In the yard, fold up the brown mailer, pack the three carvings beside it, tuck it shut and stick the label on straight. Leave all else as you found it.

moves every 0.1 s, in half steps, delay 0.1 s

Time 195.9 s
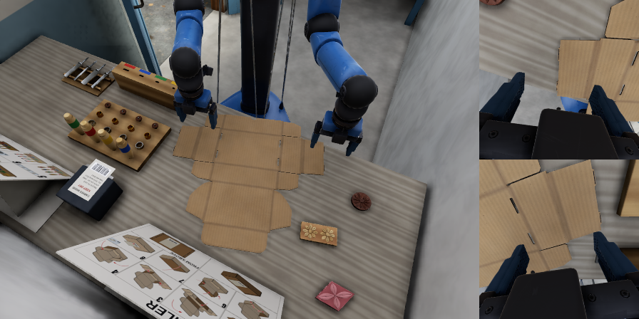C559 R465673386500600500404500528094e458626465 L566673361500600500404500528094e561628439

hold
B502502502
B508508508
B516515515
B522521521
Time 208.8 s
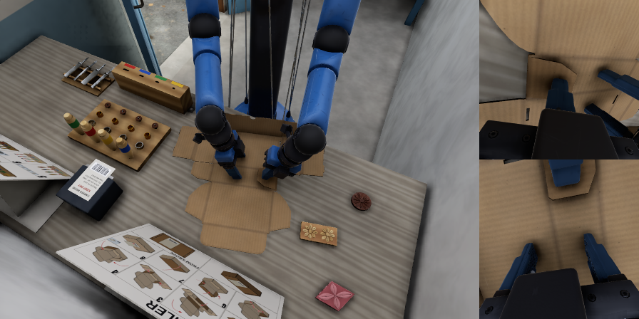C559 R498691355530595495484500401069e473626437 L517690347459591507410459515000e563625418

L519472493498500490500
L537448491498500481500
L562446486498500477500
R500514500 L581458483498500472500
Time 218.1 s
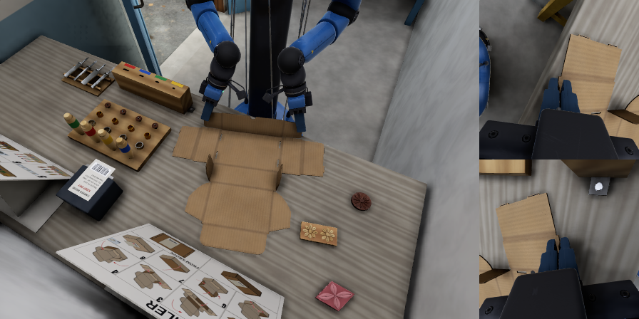C559 R468685400464588470515537592006e463634493 L550685387525588460485463408006e585634472

R499492484500468513500 L494492484497532488500
R503490475502452519500 L491490478498548481500
R507488468505442522500 L485486471496560476500
R513486464505434527500 L479486470495566473500
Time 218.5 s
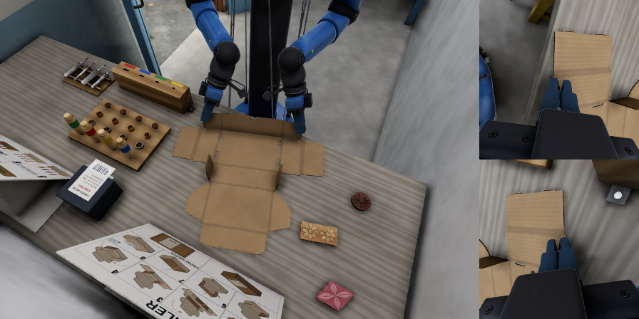C559 R468683397464585463491536593006e463634494 L549683383523585453461464415006e586634473

R517486464504428529500 L472486471495570473500
R525488467505426527500 L466486475495572473500
R530490470505428527500 L463488480495572473500
R533492474504428529500 L460492485496574471500
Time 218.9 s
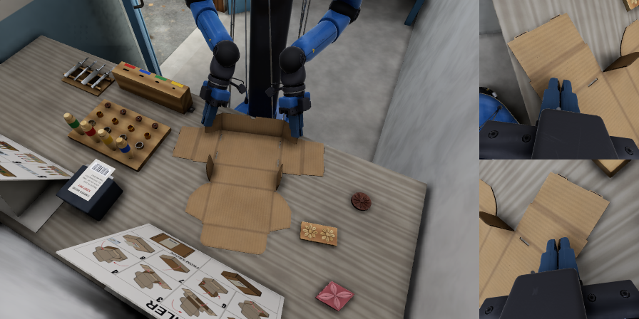C559 R471680389470580448439525575006e462634495 L544680377512580441418474448006e587634474

R535494479504428529500 L460494492494572471500
R538498485505428527500 L461496497495572473500
R541500489505428527500 L460498501495572473500
R540502495505428527500 L461502508496572471500
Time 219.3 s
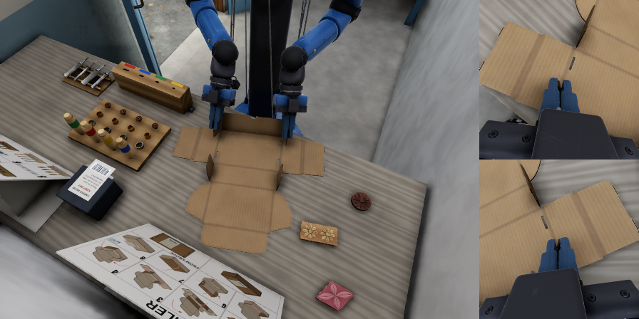C559 R478679384484577438405506531006e462633496 L535679375494577436400494501006e587634476

R540504499504428529500 L461504512496572471500
R539506506504428529500 L463506518496572471500
R540508510505428527500 L467508522496572471500
R537510515507428528500 L472510526496572471500
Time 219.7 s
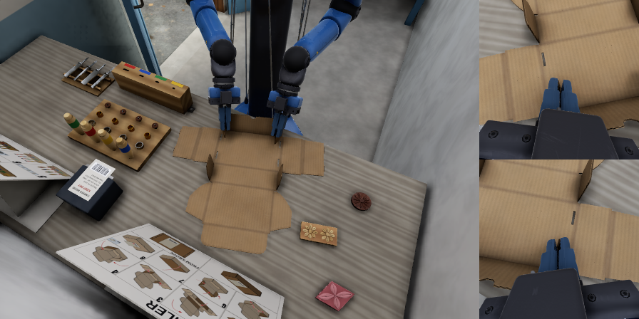C559 R487679384502578437404484477006e462633497 L526679378477578441417516553006e587633476

R533512520507430528500 L475510528495570473500
R529514523505432527500 L481512531497568474500
R524514525504436524500 L487512532497564474500
R518512522504446520500 L492510527497554479500
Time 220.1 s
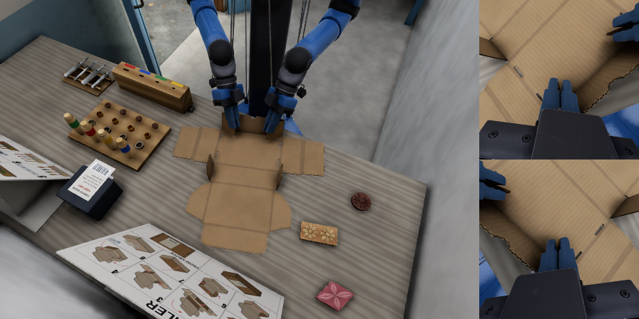C559 R494681388517582445435468431006e463633497 L521681384466582454460531586006e587634476

R513512519504458515500 L495508520498540486500
R512510512505472509500 L494508513500528491500
R508508506504490502500 L496506505503510499500
R500504491501518489500 L498502490504482511500
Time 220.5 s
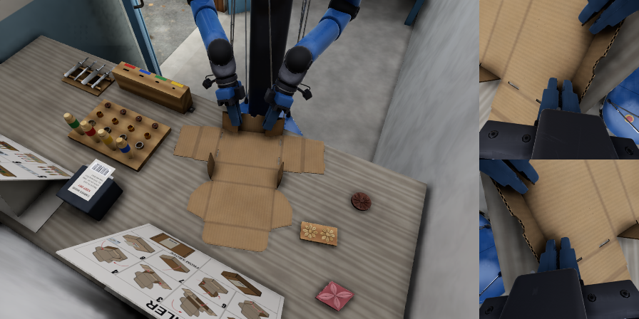C559 R496682391521585452460462416008e463633497 L520682388465585461489537592008e586634476

R491498478498546477500 L500496476505454522500
R481494471496566471500 L509492467506436529500
R470490470495578469500 L518490462507426532500
R464490474494582466500 L526490464506420534500
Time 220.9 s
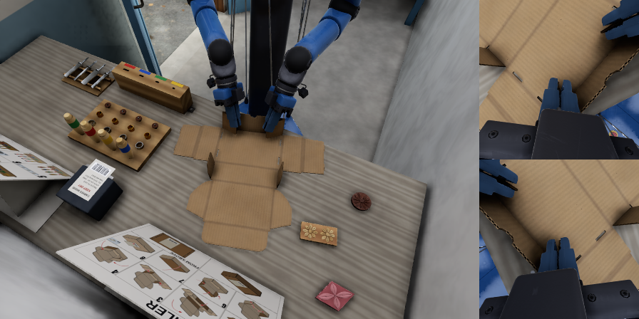C559 R494681388516582445433469433006e463633497 L521681384467582453457531585006e587634476

R461492479494582466500 L531490468504420533500
R460494487494576471500 L532492475503424530500
R461496493492568474522 L533494482502432528522
R470498497494554480500 L528496487503446521500
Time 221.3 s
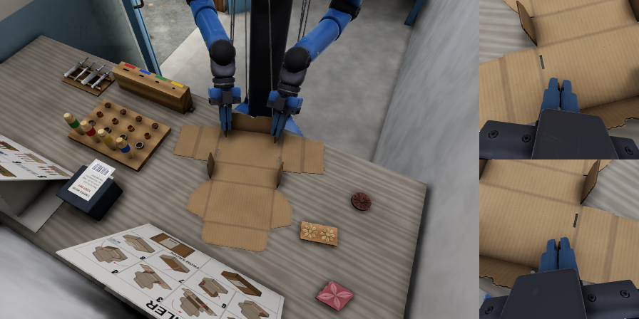C559 R486679384500578437402488485006e463633497 L528679377480578440412512545006e587633476

R478498500496540485500 L521498492502462514500
R487500500499522493500 L511498496501480507500
R496498500499506497500
R500488504499504497500 L503490504499496502500
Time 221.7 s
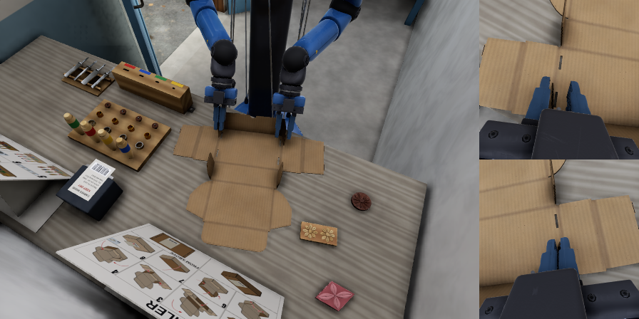C559 R481679384489577437401500516006e462633497 L533679375489577437401500517028e587634476

R499476511499506497500 L504476511501494503500
R500460518 L505458518
R500448518502498501540 L506444520502498501538
R500458500511486510540 L515440510510500498500
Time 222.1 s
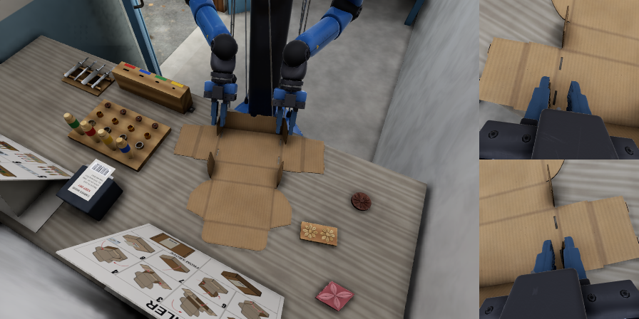C559 R481674386489577437402501519024e461633499 L533673377490577437401498514028e589633477

R496478476520470518540 L523442493520500496500
R492490456526456524535 L508442473527500495500
R491496449533448525500 L481450460532502493500
R490498446533442525500 L451484459534502494500
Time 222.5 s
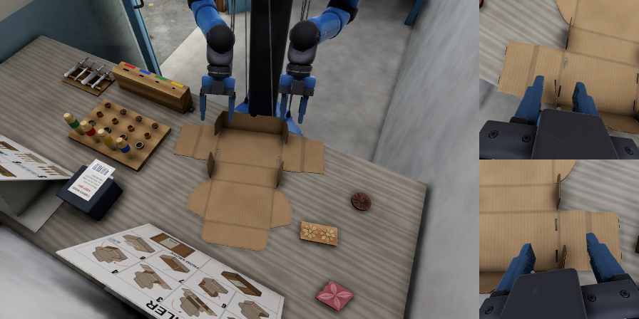C559 R480667382492583445401488497082e465635490 L536660377492584447401499513051e583635471

R489500448532440522500 L429522468534502494500
R488502450529440518500 L428554483534502494500
R490502451528438516500 L437574497534502494500
R490502451528436511500 L449584504533502496500
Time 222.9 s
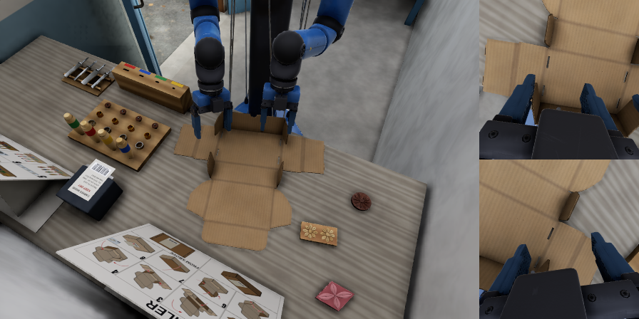C559 R478668370498593464416479451088e470635468 L523664370495595470401500515066e568635450

R490506451527436508500 L461588508531502495500
R492514452524436505500 L476584508529502496500
R492522456523436502500 L490568506523502498500
R493526468521442499500 L498538504513500500500
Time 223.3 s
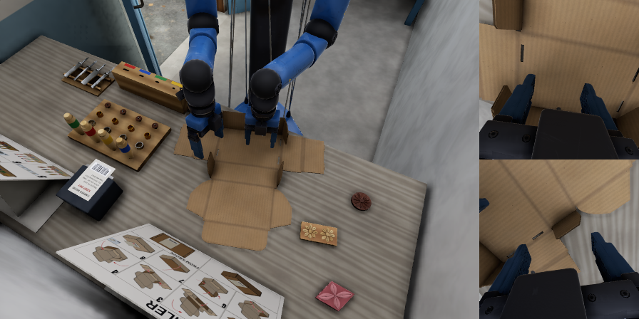C559 R476670360504599485451489413088e470630446 L514683371500600494401501516066e561632439

R497524479514454498500
R498514490507474499500
hold
hold
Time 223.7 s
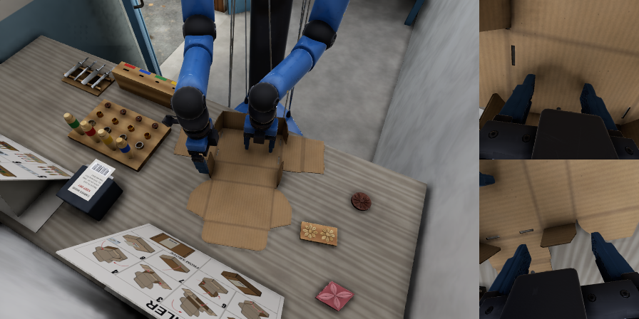C559 R475675354508600499483500401088e469625434 L514688371500600500401500516066e559631437

R500500500498500499500 L500500500
hold
hold
R502522505 L502516505
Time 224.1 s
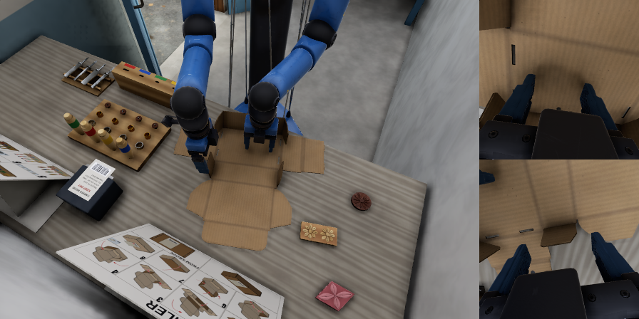C559 R474675354509600498484500401088e469625435 L514688372500600500401500516066e560631437

R504542511 L503532512
R504540511 L504534511
R502528505 L503526504
R501516507 L502518501
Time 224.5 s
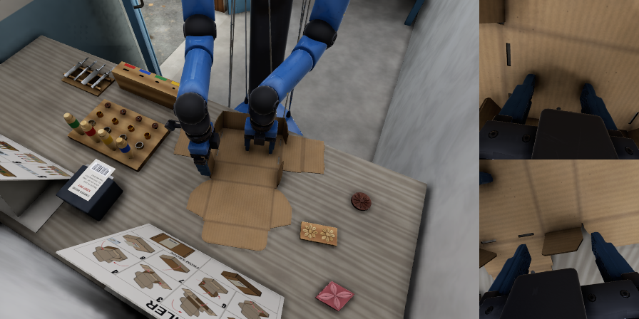C559 R475681356509600498484500401088e469626436 L514693373500600500401500516066e560632439

R501506512
R503500512
R503498512502500501500
R503492517507500499500
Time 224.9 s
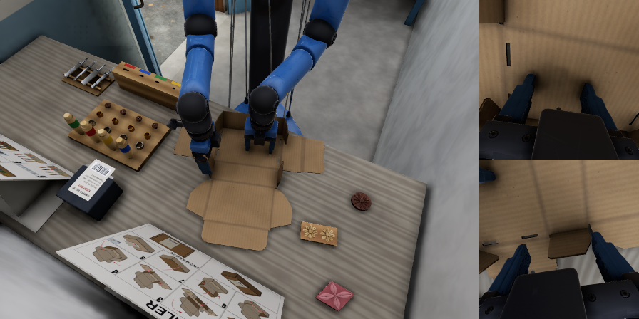C559 R475683358508600497484499401089e469627439 L514693373500600500401500516066e560632438

R502486519510498498500
R502484523514498498500
R503482526517498497500
R506482529519498498500
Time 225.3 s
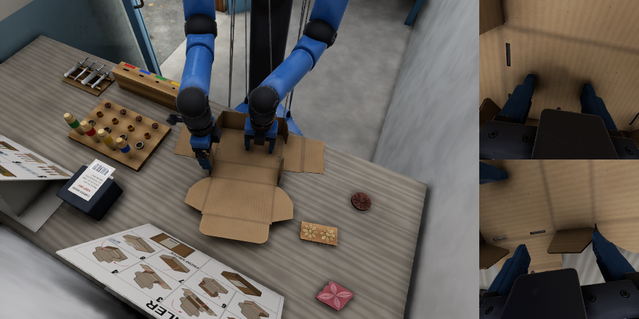C559 R476679361509600502484503401090e469628439 L514693373500600500401500516066e560632438

R505486531519498498500
R506490534517498497500
R506496538515500496500
R505502540512500499500
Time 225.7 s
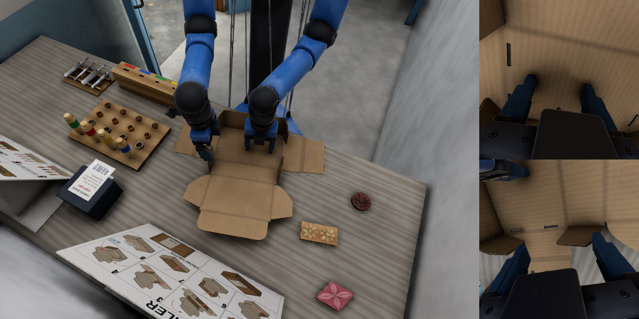C559 R477674366510599510485512402090e469627439 L514693373500600500401500516066e560632438

R505508540
R505514540504500500500
R506522538497500501497
R506526534488502503500
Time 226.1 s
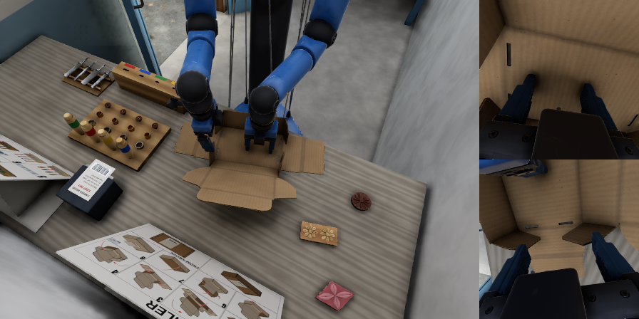C559 R478672373510599510485512402089e470630445 L514693373500600500401500516066e560632438

R506528529483502503483
R504528520493500501500
R502524510503500499478
R501524503509500500500
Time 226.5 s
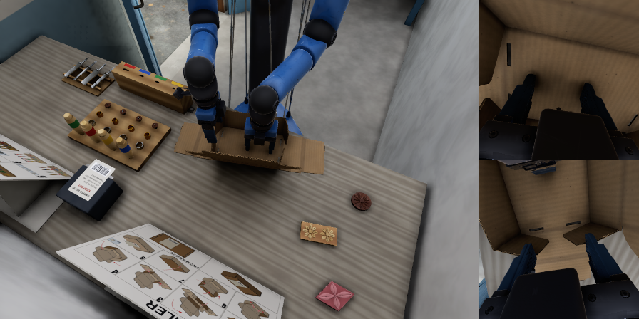C559 R479675379508600496484498401071e470634458 L514693373500600499401500516066e560632438

R499522502509500500484 L502514501502500501460
R499524502510500498500 L500486500502500501460
R500520500 L503452499500500500460
L511418496
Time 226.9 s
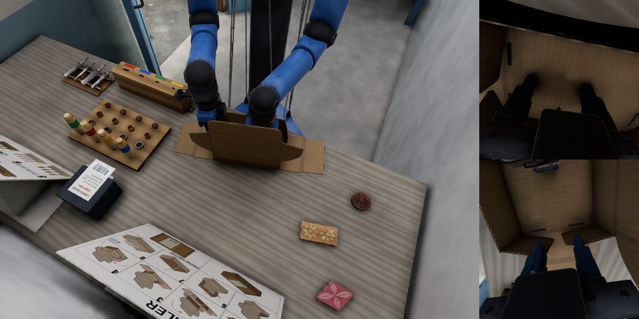C559 R479677380509600500484501401040e470634458 L515691373500600500401500516066e560632439

R500518500504500500500 L525408494503500499460
L553424487503500499460
L579448483500500500466
L598472480
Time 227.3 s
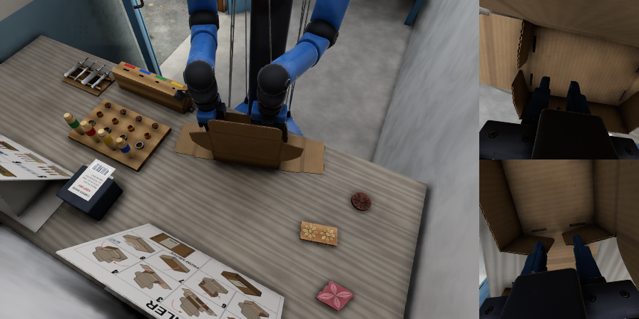C559 R479677380509600500484502401040e470634457 L521673373499600500401500516026e562632439

L605488479
L608498479
L608504479
L605512479
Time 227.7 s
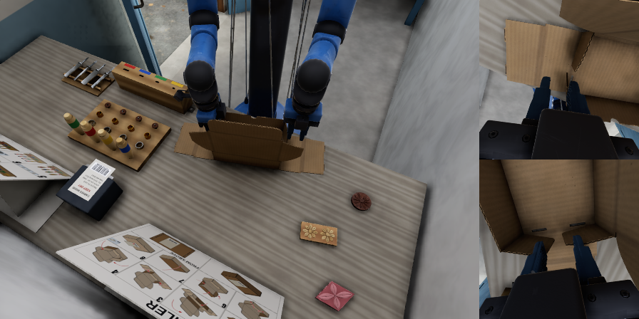C559 R479677380509600500484502401040e470634457 L543669369499600499401499516026e569633441

L601522480
L590548483
L571572485
L545580490
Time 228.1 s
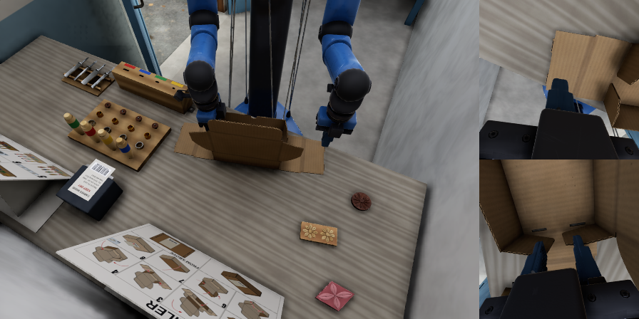C559 R479677380509600500484502401040e470634457 L565675365499600500401499516000e573634443

L521572492
L507544495501500498500
L502516496
hold
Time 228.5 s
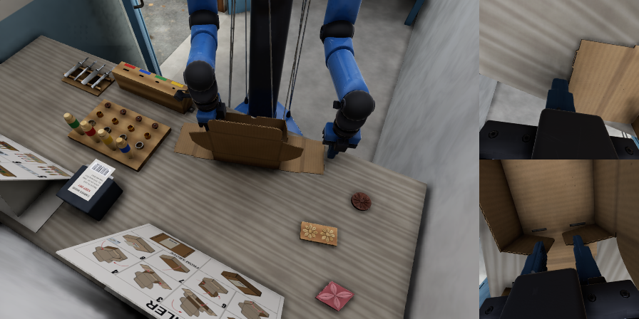C559 R479677380509600500484502401040e470634457 L571689364499600500401499516000e575634444

hold
hold
L497502496
L496504494
hold
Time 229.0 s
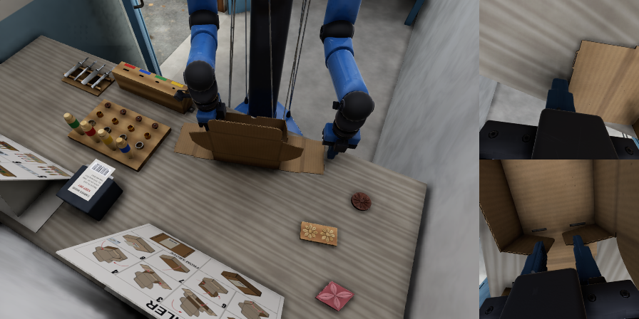C559 R479677380509600500484502401040e470634457 L571689364500600500401500516000e575634444

hold
hold
L499512493500502500500
L500522491500504500500
L499522493
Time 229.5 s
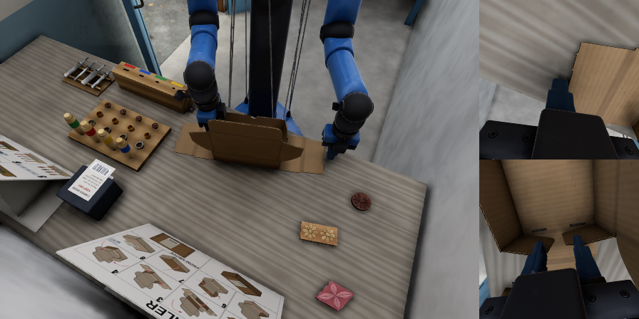C559 R479677380509600500484502401040e470634457 L571690364500600500401500517000e575634443

L495514496
L492508498
L491504500
L487502500
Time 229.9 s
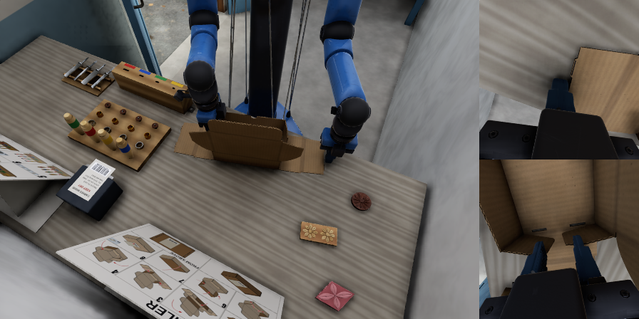C559 R479677380509600500484502401040e470634457 L570693363499600500402500518000e574634443

L485502499
L489498499
L489494499
L489490499
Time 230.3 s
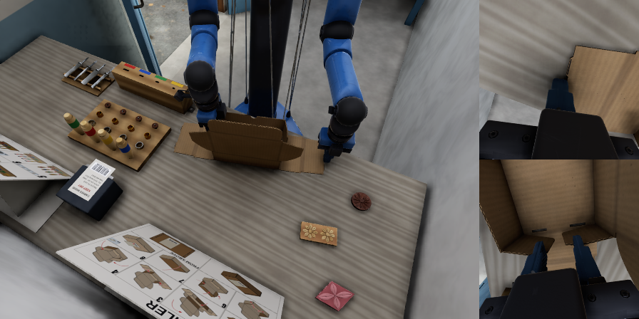C559 R479677380509600501484502401039e470634457 L569693364500600500402500518000e574634443

L489486499
L487482498
L486476498
L483472498
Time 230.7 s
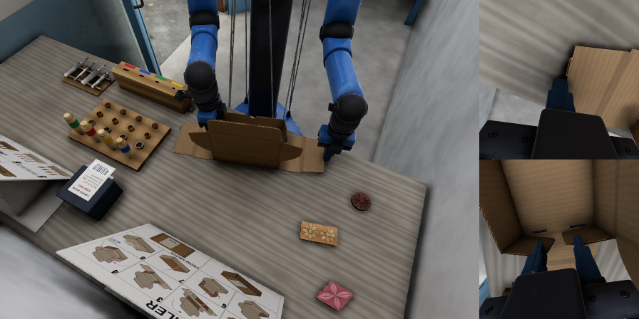C559 R479677379509600500484502401040e470634457 L568690364500600500402500518000e574634443

R497520501 L478472500
L473474500501502507500
L471476501502502514500
L463484502506500520500
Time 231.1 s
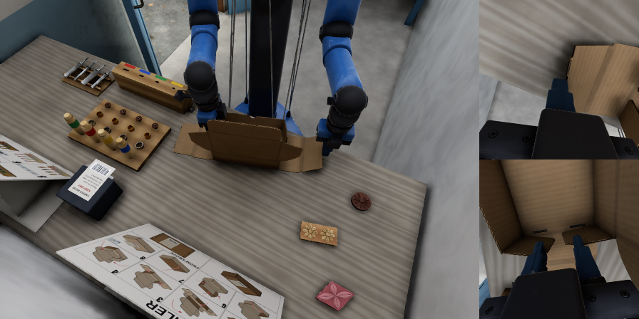C559 R479677379509600500484502401039e470633457 L565683364499600500402499518000e573634443

L458494504508500526500
L457504506505502527500
L462510504504502524500
L474516503505500518500
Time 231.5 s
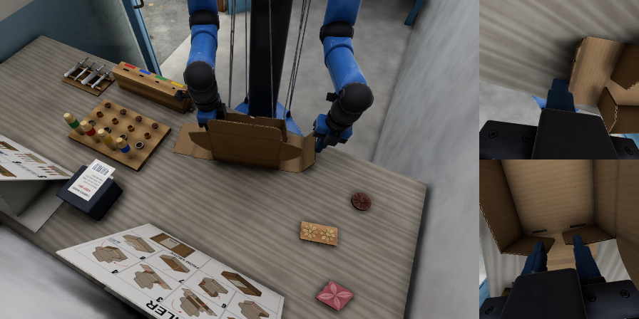C559 R479677379509600501484502401039e470633457 L558681365482598503403482518000e574634442

L485518499503500512512
L495508497
L502496496501500503518
L501488498
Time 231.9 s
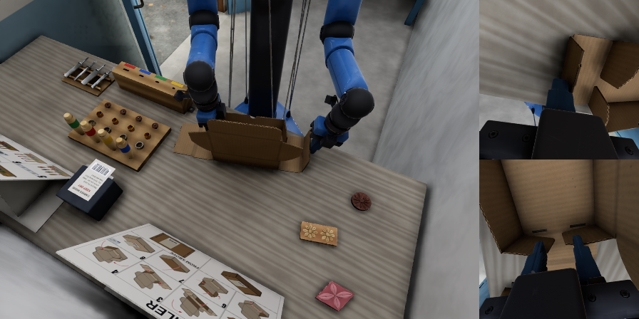C559 R479677379509600500485502401039e470634457 L555683366473596504405473517000e574634442

L496482498500500500525
L489480499
L482478500501500498511
L472476502
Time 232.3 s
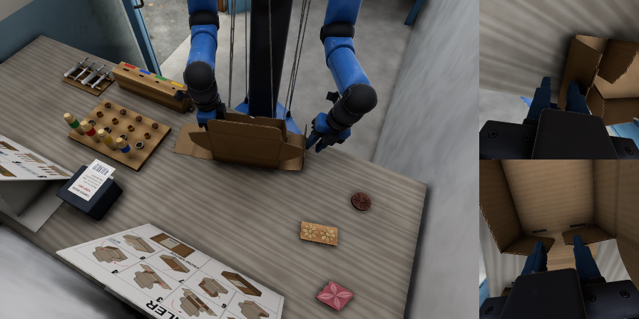C559 R479677379509600500485502401039e470634457 L554679366473596504405472517025e574634442

L462474504502500501508
L455478505
R500518500504500500495 L451484505500500500509
R499520497500500500500 L446492505
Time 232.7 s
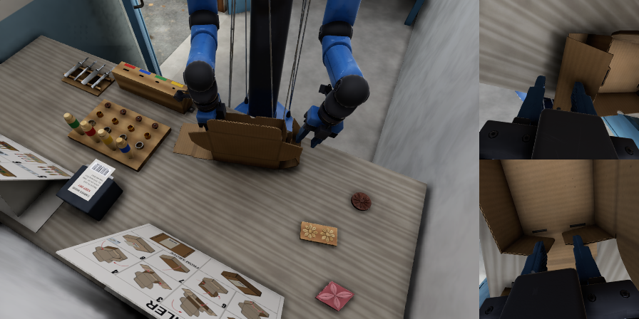C559 R479677379509600500484502401039e470633457 L547673368473596505405472517039e573634442

R498522495496500500500 L444500506
R499522497497500501500 L446510507
L453516506
L471514501
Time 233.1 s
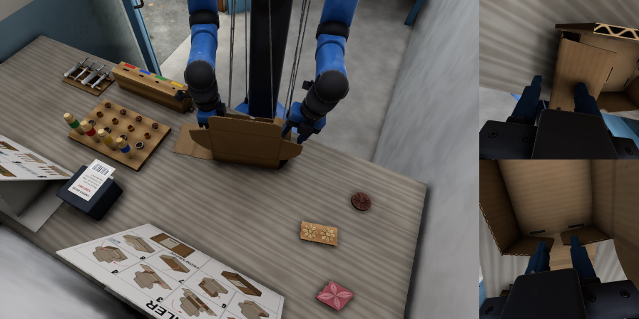C559 R479677379508600497485499401032e470634458 L535673370473596504405473517048e571634442

L490506497502502501503
hold
hold
hold
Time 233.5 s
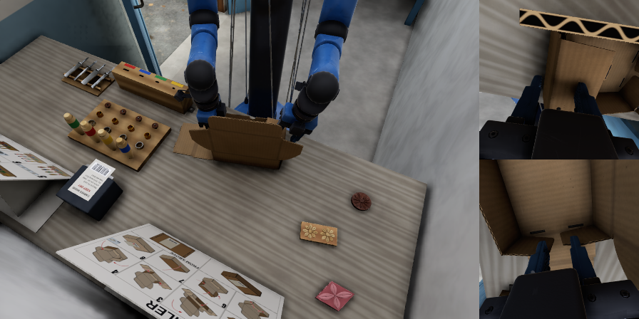C559 R479677379508600497485498401032e470634459 L532674370473596505406472517048e570634442

L499504497
hold
hold
R499520497500500500492 L493510497490496502495
R500522496497500501500 L486516498481492502486
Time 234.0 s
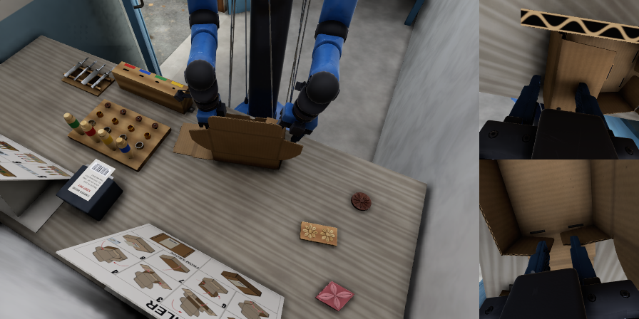C559 R479677379508600497485498401032e470634459 L532674370473596505406472517051e570634442

R499522497 L485516495472490502500
L485516490467490500488
L488520488467492495500
L493524488466492488500
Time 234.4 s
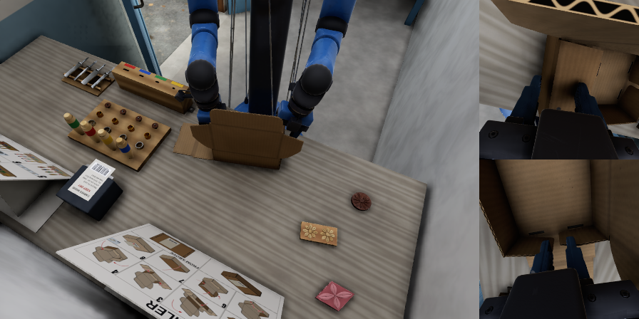C559 R479678379508600495485496401022e470634460 L529677370471595485405474516042e572635452

L495530487468494484500
L494534488469496481500
L496532489467498480500
L496530489468498483490
